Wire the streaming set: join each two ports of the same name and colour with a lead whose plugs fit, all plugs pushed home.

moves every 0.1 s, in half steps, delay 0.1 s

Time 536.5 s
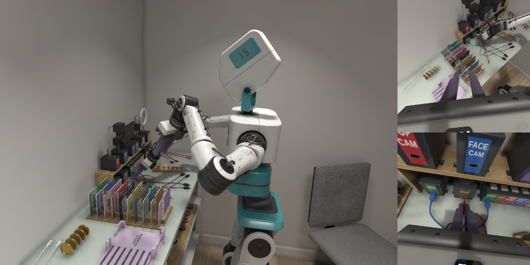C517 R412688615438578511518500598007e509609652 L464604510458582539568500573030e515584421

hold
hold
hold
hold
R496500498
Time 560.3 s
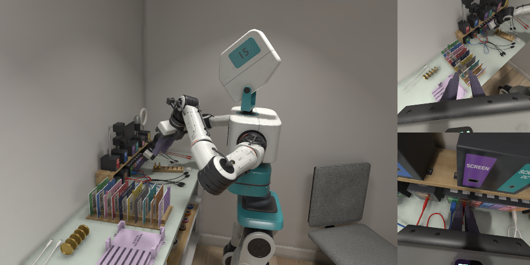C517 R410688644443581509516500599007e516609661 L463604510458582539568500573030e515584421

R514478497
R528464495501496498500
R538456492500490496500
R539458491499482491500
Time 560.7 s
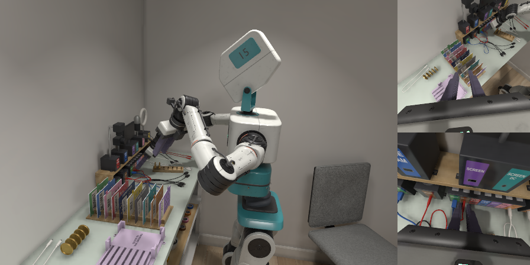C517 R415682643443582508514500599014e518606664 L464604510458582539568500573030e515584421

R540468489500474485500
R537478485499468482500
R532484486499466482500
R530486487501466483500
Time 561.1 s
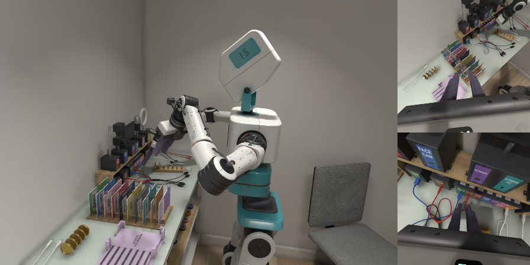C517 R423676641452588497494500600014e523600670 L464604510458582539568500573030e515584421

R532486487503466484500
R532486487504466485500
R533488490504466485500
R533490488504466486500
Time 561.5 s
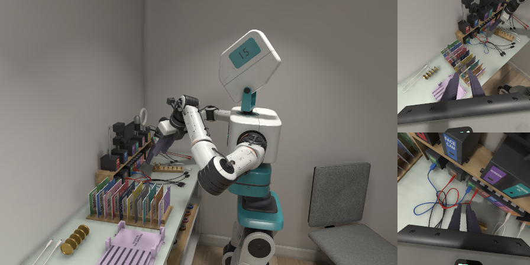C517 R430672638465593488468500595014e524598670 L464604510458582539568500573030e515584421

R533490488506466487500
R533490488507466488500e494484498
R533492488507466488503
R535492489507464490500
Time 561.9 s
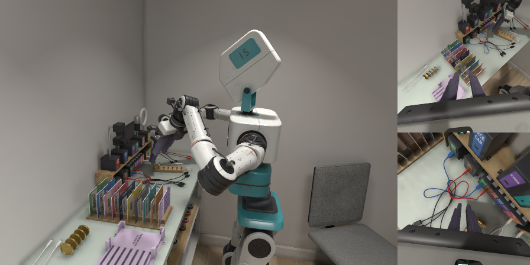C517 R437670636477596485445500583014e523596670 L464604510458582539568500573030e515584421

R535492489506464492505
R535492489508464492500
R533492488508464492500
R533494488507464494500
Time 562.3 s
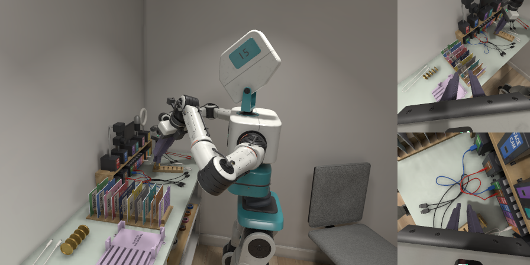C517 R445668633487598485424500565019e523594670 L464604510458582539568500573030e515584421

R533496488504464495503
R533496488503464497500
R534496486503464497500
R534496486503464499500e507492505
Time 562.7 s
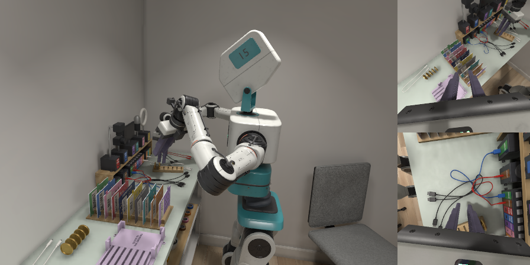C517 R452667630494599486409500541022e524594671 L464604510458582539568500573030e515584421

R536498487501464498504e508492506
R536500487500462500500e510496507 Le500502500
R534500486498462499500
R532498486496464498500
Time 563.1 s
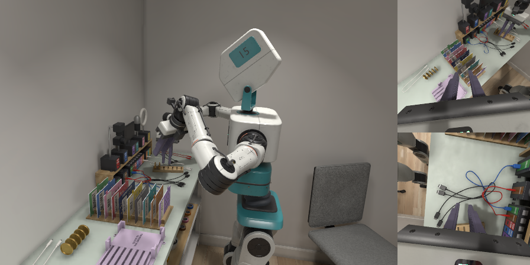C517 R460667627498599486401500513026e526592672 L464605510458582539568500573030e515583421

R533500484496464500500
R535504485494464499500
R534504486492464499500
R532504486492464499500
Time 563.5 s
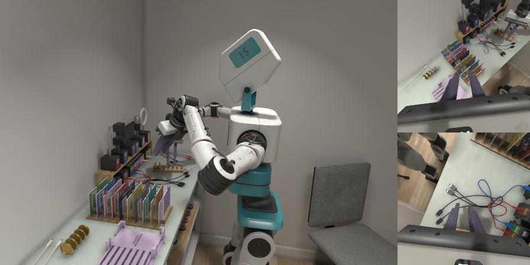C517 R468667624503598482401500486026e529593674 L464604510458582539568500573030e515584421

R533504484493464497500
R535506485491464496500
R533508484489464495500
R532508486490466493500
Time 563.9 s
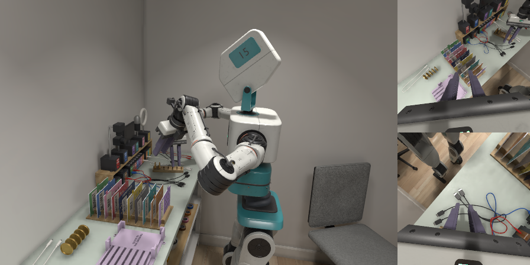C517 R476669620512597477410500456026e531595675 L464604510458582539568500573030e515584421

R532510486490466493500e498500499
R532512486488466493500
R532512487489466491500
R531514489489466489500
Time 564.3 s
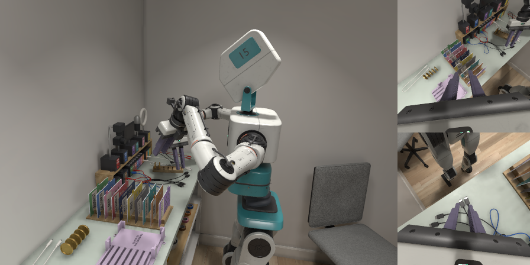C517 R483671617524593474425500434026e530596674 L464604510458582539568500573030e515584421

R529516488489466489500
R529518488489466489500
R527518492490468487500
R527522494491468485500
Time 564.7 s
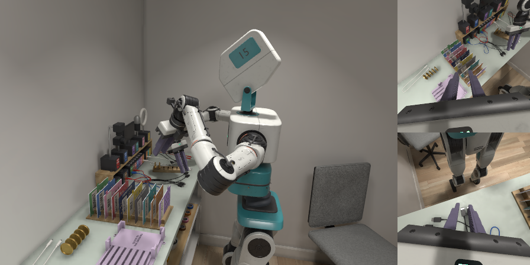C517 R489674615537589474442500418026e527599672 L464604510458582539568500573030e515584421

R524526495493466486500
R522536494495470487500
R519546495494476489500
R514544497497484492500
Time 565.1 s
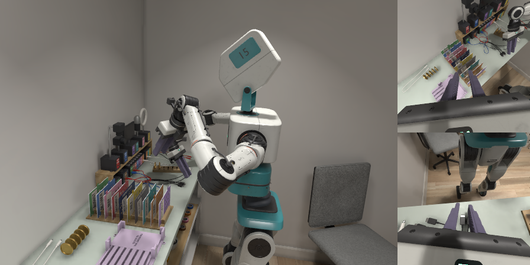C517 R494681614552583480463500407026e521604667 L464604510458582539568500573030e515584421

R510534498499492497500e487512486
R505520498500496500500
hold
hold
